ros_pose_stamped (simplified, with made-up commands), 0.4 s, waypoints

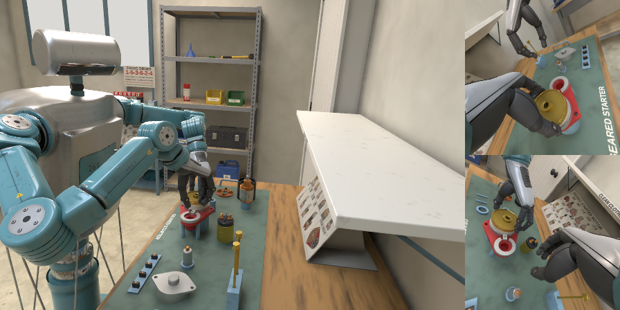R 499 -128 973, 0 1 -100, 71 70 0, 27, tips 15 26 124, 23 68 126, 7 68 125. L 465 26 921, -5 -6 -100, -64 77 -2, 80, tips 15 0 125, 23 -95 127, 7 -95 125. Base. Camera 689 -817 1327, -13 95 -30, 99 15 4
right_pose: {position: {x: 0.4987, y: -0.1282, z: 0.9728}, orientation: {x: -0.385, y: -0.923, z: -0.003, w: 0.002}}
right_gripper: {position: 0.0274}
right_thumb: {thumb_x: 0.0150, thumb_y: 0.0259, thumb_z: 0.1242}
right_index: {index_x: 0.0234, index_y: 0.0683, index_z: 0.1259}
right_middle: {middle_x: 0.0067, middle_y: 0.0683, middle_z: 0.1251}
left_pose: {position: {x: 0.4647, y: 0.0255, z: 0.9208}, orientation: {x: 0.337, y: -0.941, z: 0.022, w: 0.034}}
left_gripper: {position: 0.0796}
left_thumb: {thumb_x: 0.0154, thumb_y: -0.0001, thumb_z: 0.1247}
left_index: {index_x: 0.0231, index_y: -0.0946, index_z: 0.1274}
left_middle: {middle_x: 0.0071, middle_y: -0.0947, middle_z: 0.1253}
base: {forward: 0.0000, left: 0.0000, turn_left: 0.000}

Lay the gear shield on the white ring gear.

right_pose: {position: {x: 0.4985, y: -0.1279, z: 0.9729}, orientation: {x: -0.385, y: -0.923, z: -0.003, w: 0.002}}
right_gripper: {position: 0.0278}
right_thumb: {thumb_x: 0.0151, thumb_y: 0.0260, thumb_z: 0.1242}
right_index: {index_x: 0.0234, index_y: 0.0693, index_z: 0.1258}
right_middle: {middle_x: 0.0066, middle_y: 0.0683, middle_z: 0.1250}
left_pose: {position: {x: 0.4867, y: 0.0514, z: 0.9499}, orientation: {x: 0.337, y: -0.941, z: 0.021, w: 0.032}}
left_gripper: {position: 0.0815}
left_thumb: {thumb_x: 0.0154, thumb_y: 0.0002, thumb_z: 0.1247}
left_index: {index_x: 0.0241, index_y: -0.1039, index_z: 0.1250}
left_middle: {middle_x: 0.0060, middle_y: -0.0894, middle_z: 0.1253}
base: {forward: -0.0002, left: 0.0003, turn_left: 0.001}
